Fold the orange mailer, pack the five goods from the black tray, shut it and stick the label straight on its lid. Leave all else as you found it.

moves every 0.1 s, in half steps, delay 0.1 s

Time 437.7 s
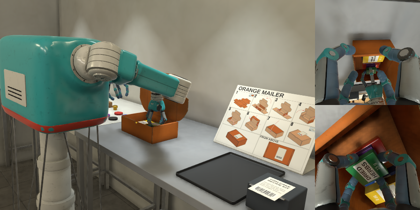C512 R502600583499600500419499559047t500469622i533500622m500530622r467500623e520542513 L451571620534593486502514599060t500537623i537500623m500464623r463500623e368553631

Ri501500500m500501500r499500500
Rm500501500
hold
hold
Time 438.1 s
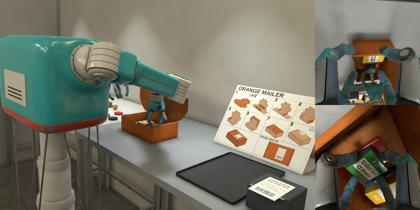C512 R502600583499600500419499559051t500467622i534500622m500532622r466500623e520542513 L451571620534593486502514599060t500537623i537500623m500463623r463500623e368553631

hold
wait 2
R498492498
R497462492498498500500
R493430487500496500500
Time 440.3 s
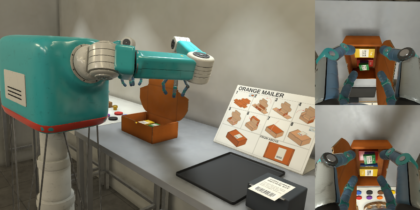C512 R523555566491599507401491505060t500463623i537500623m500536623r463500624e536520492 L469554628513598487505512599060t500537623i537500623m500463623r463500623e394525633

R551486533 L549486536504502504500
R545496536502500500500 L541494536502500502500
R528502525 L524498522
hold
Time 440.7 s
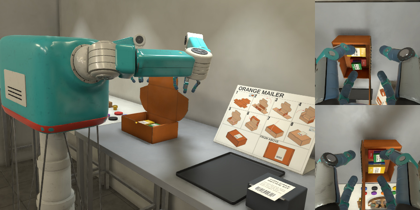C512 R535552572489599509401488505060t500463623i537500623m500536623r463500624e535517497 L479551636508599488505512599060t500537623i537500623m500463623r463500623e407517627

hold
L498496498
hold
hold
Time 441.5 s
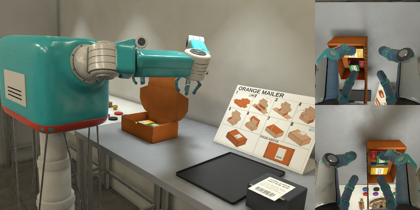C512 R535555573489599509401489505053t500467623i534500623m500534623r466500624e534519498 L481555637508599489505511599055t500534623i535500623m500466623r466500623e408519626

R492538503t500506500i494500500m500495500r506500500 L501538492t500495500i496500500m500505500r505500500
R492532503t500506500i494500500r506500500 L501534494i496500500r505500500
R496520500500498498500t500506500i494500500m500495500r506500500 L500520496502500500500t500496500i496500500m500505500r505500500
Rt500506500i494500500m500495500r506500500 Lt500496500i496500500m500505500r505500500
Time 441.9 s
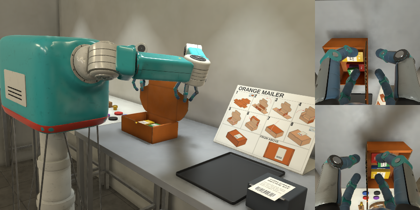C512 R534564575490599510401489505041t500474623i528500623m500528623r473500624e534523498 L482563635509599489506511599044t500528623i530500623m500471623r471500623e408524626

R498496498t500506500i494500500r506500500 Lt500496500i496500500r505500500
Rt500506500i494500500m500495501r506500500 L496496498t500496500i496500500m500505500r505500500
Rt500506499i494500499m500495500r506500499 Lt500496500i496500500m500505500r505500500
Rt500506500i494500500m500495500r506500500 Lt500496500i496500500m500505500r505500500
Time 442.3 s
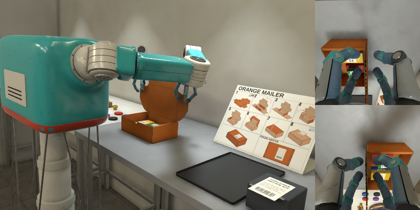C512 R534565575491599510401490504029t500481624i521500624m500524623r479500624e534524498 L482564635509599490506510599034t500523623i526500623m500476623r476500623e407524626

Rt500505500i494500500m500494500r506500500 Lt500496500i496500500m500505500r505500500
Rt500505500i495500500m500495500r505500500 Lt500496500i496500500m500505500r505500500
Rt500505500i494500500m500494500r506500500 Lt500496500i496500500m500505500r505500500
Ri494500500m500494500r506500500 Lt500496500i496500500m500505500r505500500
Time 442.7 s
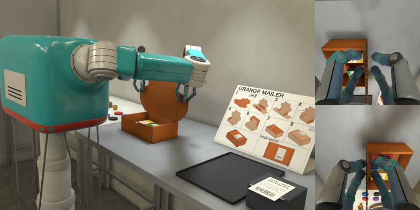C512 R534565575491599510401490504017t500488623i515500624m500518624r486500624e534524498 L481564635509599490506510599024t500519623i522500623m500482623r482500623e407524626

Rm500494500 Lt500496500i496500500m500505500r505500500
Rm500494499 Lt500496500i496500500m500505500r505500500
Rt500506497i491500495m500492496r508500495 Lt500496500i496500500m500506500r506500500
Rt500514492i481500488m500483489r519500488 Lt500496500i496500500m500500499
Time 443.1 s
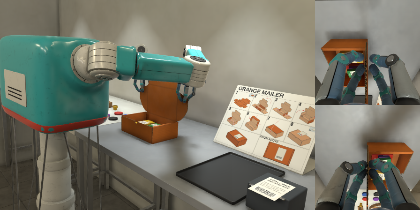C512 R534565575491599510401490504007t500490624i511500624m500511624r490500624e534524498 L481564635509599490506510599014t500514623i517500623m500486624r487500623e407524626

Rt500516490i478500485m500481487r522500485 Lt500496500i495500500m500499499
Rt500511494i485500491m500488493r515500491 Li495500500
Rt500507496i489500494m500493496r510500494 Lt500498500i495500500
Lt500496498i494500497m500506497r508500496
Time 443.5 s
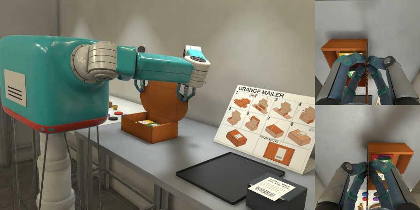C512 R534565575491599510401490504002t500493623i508500623m500509622r492500623e534524498 L481564635509599490506510599009t500509623i512500623m500487623r491500624e407524626

Ri490500494 Lt500486491i480500487m500521488r522500486
Rm500493496 Lt500479484i471500476m500530477r531500474
Rr510500495 Li473500478m500527480r529500475
Lt500482487i475500481m500525482r528500477
Ri489500494r510500494 Lt500481486i473500479m500527480r530500475
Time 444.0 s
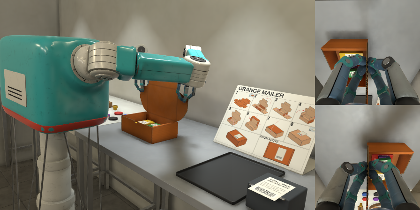C512 R534565575491599510401490504003t500492623i509500623m500509622r492500623e534524498 L481564635509599490506510599002t500506621i509500621m500491621r494500622e407524626

R498496498 L498494498t500480485i472500477m500528478r531500473
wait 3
R492496495502514500500 L493496493500486498500
R487496491502528500500t500508495i488499493r511499494 L487496487502470498500
R483496488502534498500e508500481 L483496483502464498500
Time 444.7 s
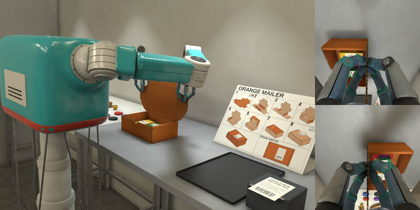C512 R534565574491599511401490508003t500492623i509500623m500509622r492500622e534524497 L481564635509599490502510599002t500506621i509500621m500491621r494500622e406525626

R481496488502534498500t500509495e508496483 L483494483502464496500i473501478r531501473
R481498488502534498500i487499492m500491495r512499493e505504486 L484496481502464496500
R481498490502534498500t500511493i485499491m500489494r514499492e503510486 L486498481502464496500
R479498490504532498500t500513492i483499489m500487492r516499490e503508490 L488498479502464496500
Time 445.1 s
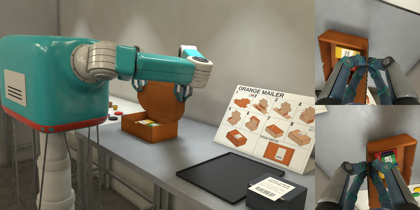C512 R530565572496599514406491533003t500492623i508500622m500509622r492500622e536524493 L478564632514599495476509597002t500506621i508500621m500491621r494500622e401528629

R479498492504532498500t500514491i482499488m500485491r517499489e503506490 L488496479502464496500
R479498492506534499500t500515491i481499487m500484490r518499488e503506492 L488498477503464494500i474501479r531501473
R477500492506534499500t500515490i480499487r519499487e503504492 L488498477503464494500
R476500494506534499500i480499487r519499487 L490498475503464494500
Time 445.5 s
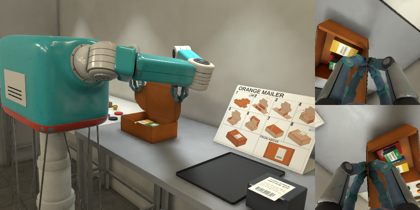C512 R527565571501598517417492554003t500493622i508500622m500509622r493500622e536526491 L475564628517598500452508587002t500506621i508500621m500491621r494500622e396531631

R478500494506532499500i480499487r519499487 L490498475503464494500e490506503
R476500494506532499500 L492500475501464492500
R476500496506532499500t500515490i480499486m500483489r520499487 L492500475501464492500t500481486i474501480r531501473
R476502496508534499500 L492500475503466492500i474501480r531501473
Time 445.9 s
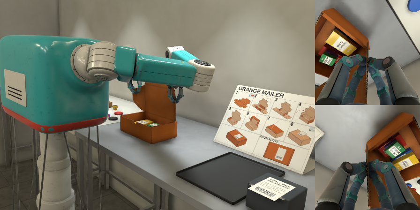C512 R523565569508598521432490573002t500493622i508500622m500509621r493500622e537527489 L473565624521598507430510571002t500506621i508500621m500491621r494500622e394533632

R476502496508534499500 L494500475503466492500i474501480r531501473
R476502498508532499500 L496500474503464492500i474502480r531501473
R476502498508532499500 L496502474503464490500i474502480r531501473
R478504498510532499500 L496502476501466490500i474502480r531502473
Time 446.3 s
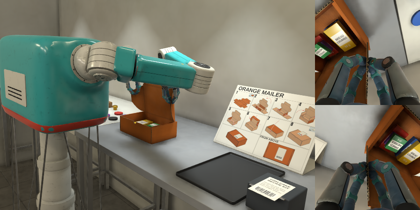C512 R518566569514596523452486587002t500493622i508500622m500508621r493500622e536529490 L472565619524596514415514551002t500507621i508500621m500491621r494500622e393536631

R478504500510532499500i480499487m500484490r519499487 L496502476501466490500i474502480m499527478r531502472
R478504500510532499500 L498502476501466490500i474502480m499527478r531502472e506502497
R478504500510532499500 L500502476501464488500i474502480m499527478r531502472e508492499
R478504500512532499500 L500502478503464488500i474502480m499527478r531502472e508496497
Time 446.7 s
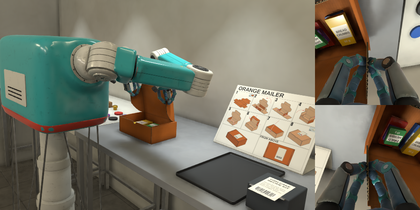C512 R514567569521594526474480594002t500493622i508500622m500508621r493500622e535531492 L471567615526594521406520527002t500507621i508500621m500491621r494500622e394539630

R478506500512532499500 L500502478503466488500i474502480m499527478r531502472e510496497
R480506502512532501500 L500502478501466488500i474502480m499527478r531502472e510490499
R480506500512530499500 L500502480501468486500i474502480m499527478r531502472
R478510494517518491500i480499487r519499487 L492508479510480483500i474502480m499527478r531502472
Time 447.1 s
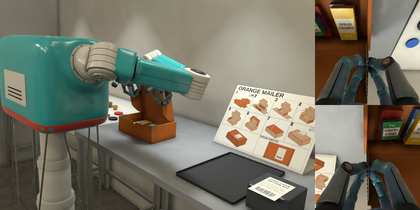C512 R511569569528592528497471596002t500493622i508500622m500508621r493500622e533535494 L471568611528592529404528502002t500506621i508500621m500491621r494500622e396537630

R479518484519504484500i480499487r520499487 L482516478518492481500i475502480m499527478r531502472
R478524478520498480500i480499487r520499487 L476520476522500480500i475502481m499527478r531502472
R480526476520494476500i480499487r520499487 L476522476524504478500i475503481m499527478r531502472
R482530478520492474500i480499487r519499487 L478526480528506480500i475503481m499528478r531502472
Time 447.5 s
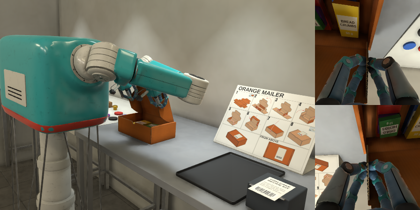C512 R507572567539584538501458591002t500493622i508500622m500508621r493500622e533539493 L469571607537584540409541497002t500506621i508500621m500491621r494500622e394541629

R484530479518488473500i480499487m500485491r519499487 L477526482528510482500i475503481m499528478r531502472
R490526481514488475500i480499487r519499487 L481522486525512486500i475503481m499527478r531502472
R493520485508488479500t500515490i480499487r519499487 L485516491521510492500i475503481m499527478r531502472
R495510492i480499487r519499487 L492508495512506497500i475503481m499527478r531503472
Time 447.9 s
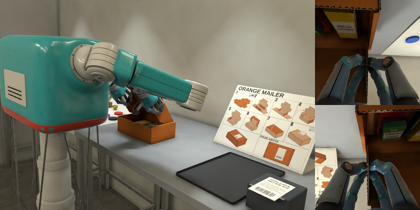C512 R504578563550569552485448584002t500493622i508500622m500508621r493500622e532544488 L464577604550569552415552511002t500506621i508500621m500491621r494500622e390546629

R498504496500498496500i480499487r519499487 Li475503481m499527478r531503472
Ri480499487r519499487 Li475503481m499527478r531503472
Ri480498487r519498487 Li475503481m499527478r531503472
Rt500512493i485499491m500489494r515499491 Li475503481m499527478r531503472
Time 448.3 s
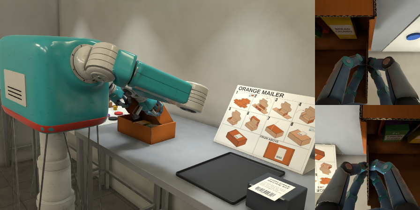C512 R504579562552566554480447583002t500493622i508500622m500508621r493500622e532545488 L464578603552566554417553516002t500506621i508500621m500491621r494500622e389546629

Rt500504498i495500497m500496498r505500497 Li475503481m499527478r531503471
Rt500499500i501500500m500501500r499500500 Li475503481m499527478r531503471
Rt500498500i502500500m500502500r498500500 Li475503481m499527478r531503471
Rt500497500i503500500m500503500r497500500 Li475503481m499527478r531503471
Rt500496500i504500500m500504500r496500500 Li475503481m499527478r532503471
Rt500488500i512500500m500513500r488500500 Li475503482m499527478r532503471
Rt500487500m500510501r487500500 Li476503482m499527478r532503471
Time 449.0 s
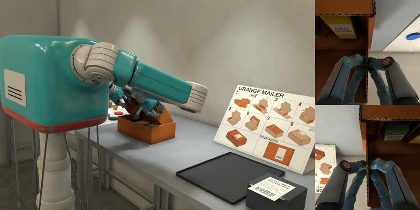C512 R504579562552566554480447583010t500489623i511500622m500512622r489500623e532545488 L464578603552566554417553516002t500506621i508500621m500491621r494500622e389546629

Ri508500501m500507501r491500500 Li476503482m499527478r532503471
Rt500497500 Li476504482m499527478r532503471
Rr500500501 Li476504482m499527478r532503471
Rt500502500 Li476504482m499527478r532503471
Li476504482m499527478r532503471
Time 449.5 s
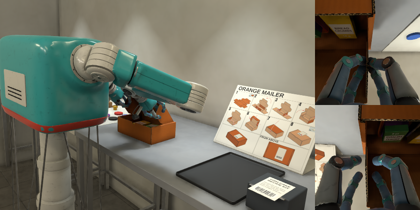C512 R504579562552566554480448583030t500477623i521500623m500521623r478500623e532545488 L464578603552566554416553516002t500506621i508500621m500491621r494500622e390546629

Li476504482m499527478r532503471
Li476504482m499527478r532503471
Li476504483m499527478r532503471
Li476504483m499527478r532503471
Li476504483m499527478r532503471
R500500500 Li476504483m499527478r532503471
Li476504483m498527478r532503470
Li477504483m498527478r532503470
Li477504483m498527478r532503470
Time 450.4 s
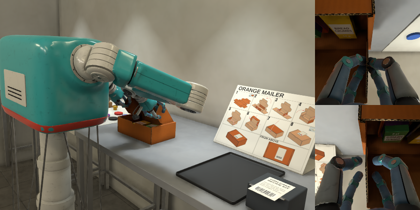C512 R504580563552566554480448583029t500479623i521500623m500521623r479500624e532545488 L464578603552566554416552516002t500506621i508500621m500491621r494500622e390546629

Lt499481486i477504483m498527478r532503470
R491492489496500502500t500491501i509500500m500509501r491500500 Lt499481486i477504483m498527478r532503470
R476484474486504505500t500483501i517500500m500517501r483500500 Lt499481486i477504483m498527478r532503470
R467480463477506508500t500480500i520500500m500520500r480500500e495484530 Lt499481486i477504483m498527478r532503470
R467480459475506510500e499470532 Lt499481486i477504483m498527478r532503470
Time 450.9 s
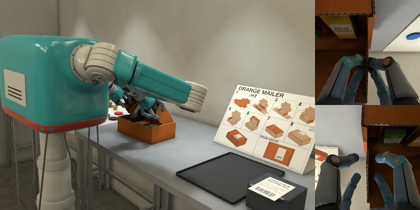C512 R501578559552571549483453587050t500467624i531500623m500531624r469500624e532545489 L464578603552566554416552516002t500506621i508500621m500491621r494500622e390546629

R486480453477510506500r492500499e508456521 Lt499481486i477504483m498527478r532504470
R515484443478512502500t500498500e518442498 Lt499481486i477504483m498527478r532504470
R542486437478514498500e530422475 Lt499481486i477504483m498527478r532504470
R558488435478514498500r499500500e532412457 L498498498502500500500t499481486i477504484m498527478r532504470
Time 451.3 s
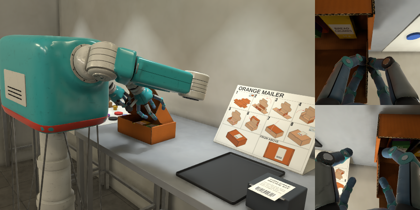C512 R501575547552579532491468594071t500457623i542500623m500542623r458500623e534536493 L464578603552566554416553516002t500506621i508500621m500491621r494500622e390546629

R563482447482510502500e529408442 Lt499481486i477505484m498527478r532504470
R561474469485506511500e522422436 Lt499481486i477505484m498527478r532504470
R553466495486502519500e515442441 Li477505484m498527479r532504470
R547458516490498525500 Li477505484m498527479r532504470
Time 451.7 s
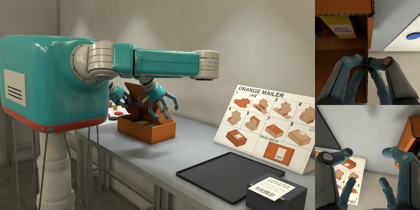C512 R514571538550585518498480598072t500457623i542500623m500542623r457500623e540517481 L464578603552566554416552517002t500506621i508500621m500491621r494500622e390546629

R543452532493494532500 Li477505484m498527478r532504469
R541450540495492534500 Li477505484m498527478r532504469
R534456547495492534500 Li478505484m498526478r532504469
R525464556493494532500 Lt499481487i478505485m498526479r532504470
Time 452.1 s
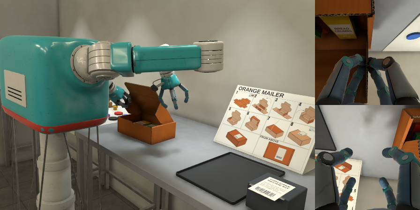C512 R523562545528595515498485599072t500457623i542500623m500542623r457500623e541509473 L464578603552566554416552517002t500506621i508500621m500491621r494500622e390546629

R514474569489496529500 Li478505484m498526478r532504469
R503486581486498525500 Li478505484m498527478r532504469
R492496592484500523500 Lt499481487i478505485m498526479r532504470
R484504597484500519500 Lt499482487i479505486m498526480r532504471
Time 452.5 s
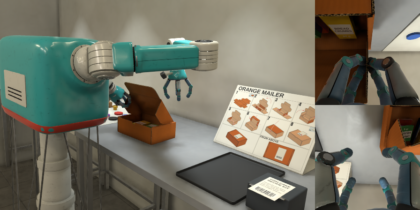C512 R525558561507600506498494600072t500457623i542500623m500542623r457500623e539509484 L464578603552566554416552517002t500506622i508500621m500491621r494500622e390546629

R472508596485502515500 Lt499482487i479505486m498525480r531504471
R458510589487502511500 Lt499483488i480505487m498525481r531504472
R443512577493500507500 Lt499483488i480505487m498524481r531504472
R428514566498500504500e446502572 Lt499483488i481505487m498524481r530504472
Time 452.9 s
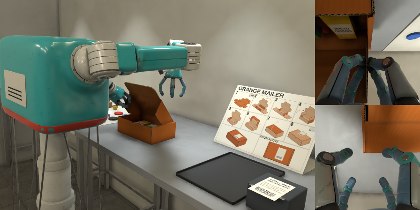C512 R517560581495600495499505600072t500457623i542500623m500542623r457500623e528511509 L464578603552566554416552517002t500506622i508500621m500491621r494500622e390546629

R427514550 Lt499483488i481506487m498524481r530504472
R435516531 Lt499483488i481506488m498524482r530504473
R449522508 Lt499483488i481506488m498524482r530504473
R463526487 Lt499483488i481506488m498524482r530504473
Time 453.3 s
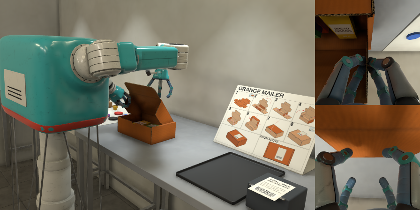C512 R502565590495600495499505600072t500457623i542500623m500542623r457500623e518514522 L464578603552566554416552517002t500506622i509500621m500491621r494500622e390546629

R475520482 Lt499483488i481506488m498524482r530505473
R489508489 Lt499483488i481506488m498524482r530505473
Lt499483488i482506488m498523482r530505473
Lt499483488i482506488m498523482r530505473
